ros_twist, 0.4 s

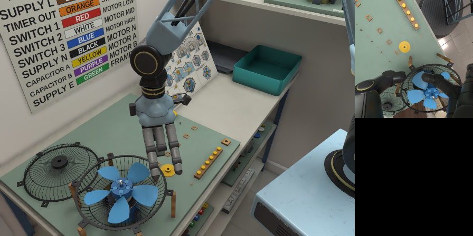R 492 268 195, -3 2 -100, -93 36 4, 34, tips 0 -30 158, 30 124 157, 0 28 160, -30 125 157. Base. Camera -1 584 763, 61 -49 -63, -61 -79 2

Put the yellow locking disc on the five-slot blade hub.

twist: {linear: {x: 0.041, y: -0.123, z: -0.180}, angular: {x: 0.02, y: 0.02, z: 0.60}}
gripper: {position: 0.034}
thumb: {thumb_x: 0.000, thumb_y: 0.000, thumb_z: 0.000}
index: {index_x: 0.000, index_y: 0.000, index_z: 0.000}
middle: {middle_x: 0.000, middle_y: 0.000, middle_z: 0.000}
ring: {ring_x: 0.000, ring_y: 0.000, ring_z: 0.000}
cmd_vel: {linear: {x: 0.000, y: 0.000}, angular: {z: 0.000}}
